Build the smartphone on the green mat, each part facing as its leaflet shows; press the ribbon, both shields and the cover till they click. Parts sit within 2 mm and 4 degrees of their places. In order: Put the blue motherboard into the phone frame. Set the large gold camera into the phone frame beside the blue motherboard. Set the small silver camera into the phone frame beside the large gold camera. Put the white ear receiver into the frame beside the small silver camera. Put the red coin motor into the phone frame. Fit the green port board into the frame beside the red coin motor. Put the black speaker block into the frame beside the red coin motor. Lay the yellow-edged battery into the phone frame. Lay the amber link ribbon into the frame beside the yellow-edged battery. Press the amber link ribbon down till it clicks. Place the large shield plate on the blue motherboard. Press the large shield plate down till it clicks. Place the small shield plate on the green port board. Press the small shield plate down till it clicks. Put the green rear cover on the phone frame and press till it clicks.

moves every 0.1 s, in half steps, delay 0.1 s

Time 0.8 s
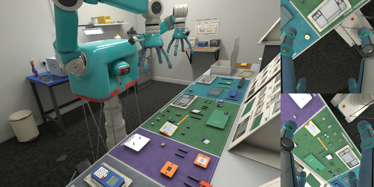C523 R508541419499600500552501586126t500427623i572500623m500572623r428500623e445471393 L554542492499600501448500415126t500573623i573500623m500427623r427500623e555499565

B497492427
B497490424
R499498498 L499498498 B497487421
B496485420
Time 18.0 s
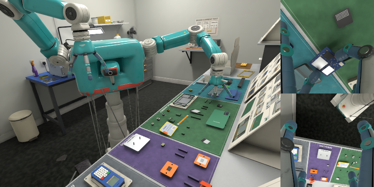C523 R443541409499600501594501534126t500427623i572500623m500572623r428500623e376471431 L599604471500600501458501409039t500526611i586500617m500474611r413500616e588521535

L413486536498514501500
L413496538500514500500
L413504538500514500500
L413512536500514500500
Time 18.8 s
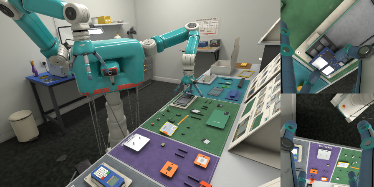C523 R443541409499600501594501534126t500427623i572500623m500572623r428500623e376471431 L564606485500600500441500419039t500526611i586500617m500474611r413500616e585516545

L495500503499502503500
hold
L501498502500500500500
hold
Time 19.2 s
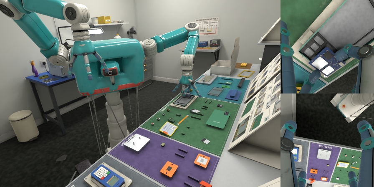C523 R443541409499600501594501534126t500427623i572500623m500572623r428500623e376471431 L563607486500600500440500420039t500526611i586500617m500474611r413500616e585517545

hold
L498504501506500499500
L496510502510502497500
L496510500
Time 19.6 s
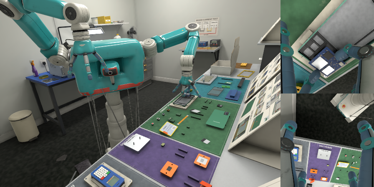C523 R443541409499600501594501534126t500427623i572500623m500572623r428500623e376471431 L563608486500600503440503420039t500526611i586500617m500474611r413500616e586517544

L498508501
L499504503502500499500
hold
L500498500
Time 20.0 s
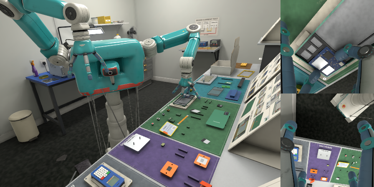C523 R443541409499600501594501534126t500427623i572500623m500572623r428500623e376471431 L563609486502600505439505421039t500526611i586500617m500474611r413500616e587519541

hold
Lt500497499m500504499
Lt500499500m500501500
L500496500t500501500m500499500
Lt500503500m500498500
L501492502m500497500
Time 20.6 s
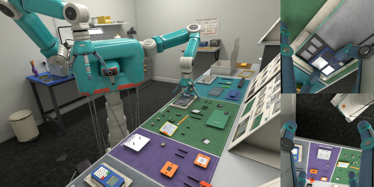C523 R443541409499600501594501534126t500427623i572500623m500572623r428500623e376471431 L563609486501600505439505421040t500526611i586500617m500473611r413500616e587519541

L499484503t500503500i505500497r496500497
L499478503m500498500r495500496
L499482503r495500496
Li503500497r494500495
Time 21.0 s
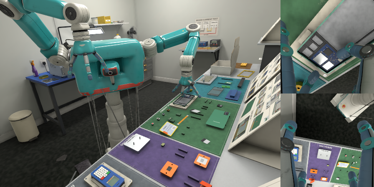C523 R443541409499600501594501534126t500427623i572500623m500572623r428500623e376471431 L563607486502600505439505421046t500530611i588500616m500471611r411500615e586518542

Li503500497r494500495
Li504500497
L497498499t500497500i508500493m500504500
L490494490498500501500t500489500m500512500
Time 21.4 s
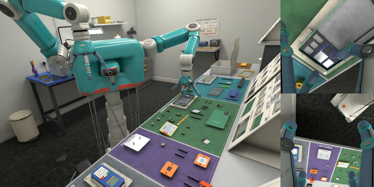C523 R443541409499600501594501534126t500427623i572500623m500572623r428500623e376471431 L563606486501600505439505421047t500530611i588500615m500470611r405500609e586518543

L480488475
L459482454498500501500t500489500m500511500
L443478436498500501500t500499499i504500497m500503498e513516423
L432482425496500502500t500501500i504500496m500503500
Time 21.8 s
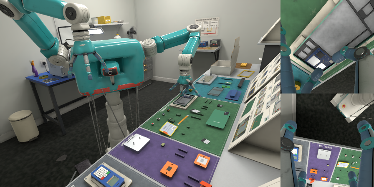C523 R443541409499600501594501534126t500427623i572500623m500572623r428500623e376471431 L558604480501600504439504421025t500519611i592500612m500481611r404500609e587520537

L431488423t500498500m500502500
L432496425496500502500
L432504425t500499500
L432512425496500500500t500498498i498500502m500505497r502500501
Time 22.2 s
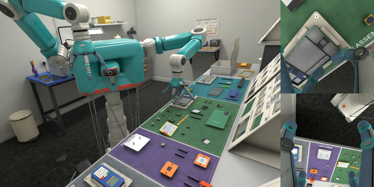C523 R443541409499600501594501534126t500427623i572500623m500572623r428500623e376471431 L543602464500600502439502421020t500517611i595500609m500484611r404500609e588525514

L437516429t500499499i501500500m500502499r500500499
L452514449496500502500t500497499i498500502m500504498r501500501
L470510470t500500502i501500499m500498502r498500498e484510461
L489504488
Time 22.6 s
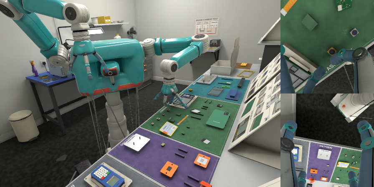C523 R443541408499600501594501534126t500427623i572500623m500572623r428500623e376471431 L530605449500600500439500421015t500515610i596500609m500487609r405500609e583532495

L496498497t500501501
L498498501r499500499
Lm500499500r498500498
L501500502r498500498
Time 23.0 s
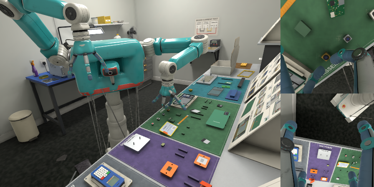C523 R443541409499600501594501534126t500427623i572500623m500572623r428500623e376471431 L528606447499600500439500421018t500516611i596500608m500485611r407500611e582532492

L501510502501500497500
L503520501r498500498
L500520500r498500498
L500512500r498500498
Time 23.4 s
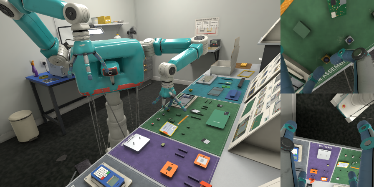C523 R443541409499600501594501534126t500427623i572500623m500572623r428500623e376471431 L529609447501600500439501421018t500516611i596500608m500484611r408500612e581534491

L501504502r498500498
Lr498500498
L499498503
hold
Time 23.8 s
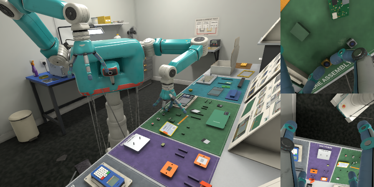C523 R443541409499600501594501534126t500427623i572500623m500572623r428500623e376471431 L529611447501600500439500421018t500516611i596500608m500484611r410500613e581535491

Lr496500497
hold
Lt500495500m500505500r494500495
hold
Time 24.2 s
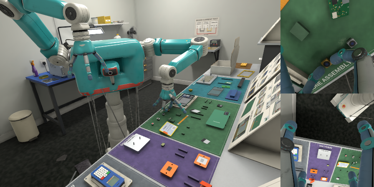C523 R443541409499600501594501534126t500427623i572500623m500572623r428500623e376471431 L529611447501600500439500421018t500516611i596500608m500484611r408500613e581535491

Lt500495500m500505500
Lt500495500m500505500
Lt500499499m500502499
Lt500499498i497500503m500504497r501500501
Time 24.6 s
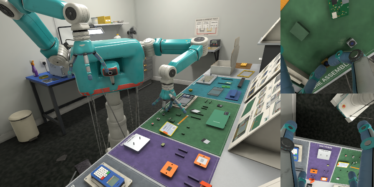C523 R443541409499600501594501534126t500427623i572500623m500572623r428500623e376471431 L529611447501600500439500421010t500511612i596500608m500488612r404500609e581535491

L501498502i496500503m500504496r503500503
L501494502t500497498i495500504m500505497r504500503
L498486501i495500504m500504498r504500503
L498476501
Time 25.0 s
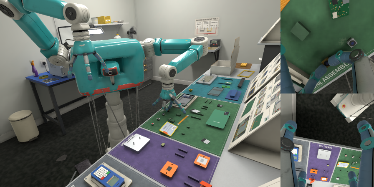C523 R443541409499600501594501534126t500427623i572500623m500572623r428500623e376471431 L529610447501600500439501421009t500512611i592500611m500489611r407500611e581535491

L506474506i496500503r504500503
L514480513i496500503r505500503
L529482528
L550478546
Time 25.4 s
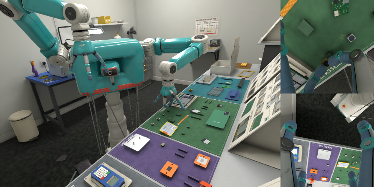C523 R443541409499600501594501534126t500427623i572500623m500572623r428500623e376471431 L530606448501600500439501421009t500511611i588500615m500489612r411500614e582532494

L565476558500498500500
L570480562
L568486563
L567492561
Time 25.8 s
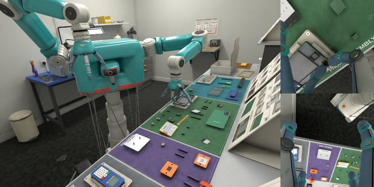C523 R443541409499600501594501534126t500427623i572500623m500572623r428500623e376471431 L543602459500600500440500420009t500511611i587500616m500489612r414500616e588526512

L569498561
L570504562502500499500
L568510563
L567514561
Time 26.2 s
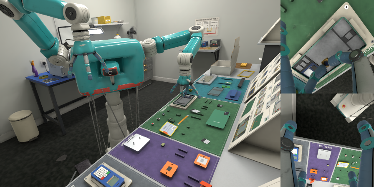C523 R443541409499600501594501534126t500427623i572500623m500572623r428500623e376471431 L558602473500600500440500420009t500511611i587500616m500489612r414500616e588521533

L557514551
L539510534
L521506518
hold
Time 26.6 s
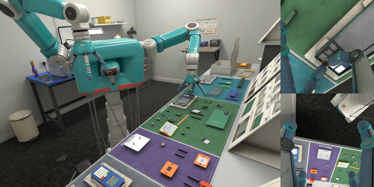C523 R443541409499600501594501534126t500427623i572500623m500572623r428500623e376471431 L570605484500600500440500420009t500511611i587500616m500489612r414500616e585516545

hold
hold
L500508500503500501500
L502516499505502502500
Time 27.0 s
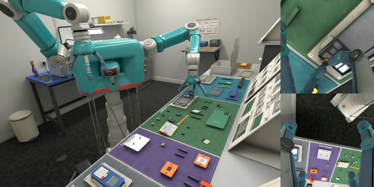C523 R443541409499600501594501534126t500427623i572500623m500572623r428500623e376471431 L571606484500600500440501420009t500511611i587500616m500489612r414500616e585516546

L502516499
L500510500500500500500
hold
hold
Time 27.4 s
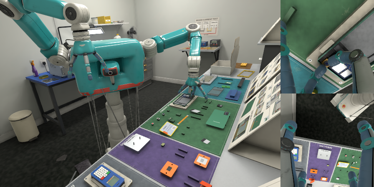C523 R443541409499600501594501534126t500427623i572500623m500572623r428500623e376471431 L572609484500600503439502420009t500511611i587500616m500489611r414500616e586518543

hold
hold
hold
Lt500499500m500502499
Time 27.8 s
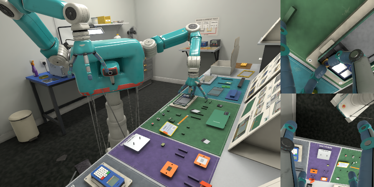C523 R443541409499600501594501534126t500427623i572500623m500572623r428500623e376471431 L572609484500600503440502420009t500511611i587500616m500489611r414500616e586518543

L500496500t500500499m500501500
Lt500502500m500498500
L500494500t500503500m500497500
L498484501i502500499r498500499
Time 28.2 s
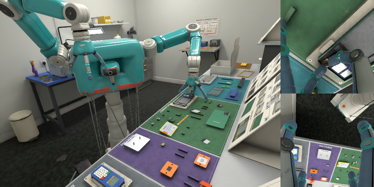C523 R443541409499600501594501534126t500427623i572500623m500572623r428500623e376471431 L572609484500600503439502420010t500512611i587500616m500489611r414500616e586518543

L498476501i505500496r494500496
L489480492i507500495r494500496
L478486480i504500497r493500495
L457486462i503500498r495500496
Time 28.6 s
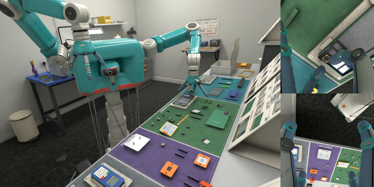C523 R443541409499600501594501534126t500427623i572500623m500572623r428500623e376471431 L571605483500600503440502420015t500514612i590500614m500486611r410500613e586517544

L438484445498500501500i503500497e513516436
L432484437i504500497r498500498e512516421
L429486436
L429490436
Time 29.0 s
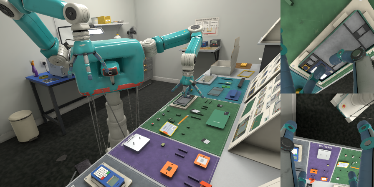C523 R443541409499600501594501534126t500427623i572500623m500572623r428500623e376471431 L559603472500600502439501421015t500514612i593500611m500486611r405500609e588520531

L429494436497500499500
L429498436i501500499
L429502436
L430504438498500501500e475520407
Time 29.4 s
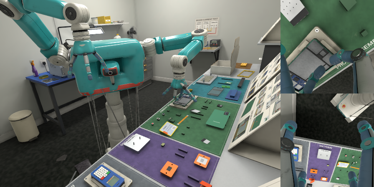C523 R443541409499600501594501534126t500427623i572500623m500572623r428500623e376471431 L544602458500600501439501421015t500514612i596500609m500486611r404500608e587526510

L430508438
L430512438
L432514441498500501500
L449510457
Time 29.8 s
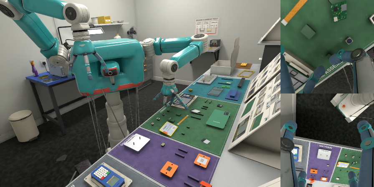C523 R443541409499600501594501534126t500427623i572500623m500572623r428500623e376471431 L528604443500600501439501421015t500514612i596500608m500486611r404500608e580532490

L471506475
L488502491
hold
L498498501
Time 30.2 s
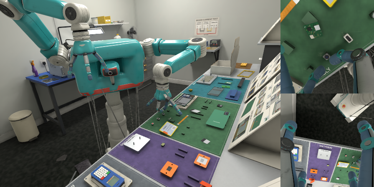C523 R443541409499600501594501534126t500427623i572500623m500572623r428500623e376471431 L521606437500600501439500420015t500514612i596500608m500486611r404500608e575535481

hold
L499500503
L501510502
L502518499499500498500
L499516498
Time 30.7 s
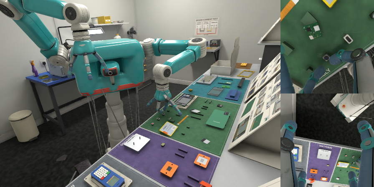C523 R443541409499600501594501534126t500427623i572500623m500572623r428500623e376471431 L521608437500600500439500420015t500514612i596500608m500486611r404500608e575536481

L500510500
L501504502
hold
hold
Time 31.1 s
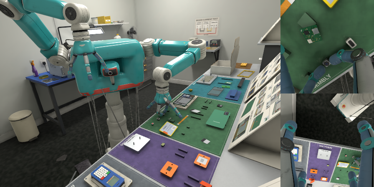C523 R443541409499600501594501534126t500427623i572500623m500572623r428500623e376471431 L521611436500600500439500421015t500514612i596500608m500486611r404500608e575537480

Lt500495500m500505500
hold
Lt500495500m500505500
Lt500494499m500506499
Lt500498498m500503498
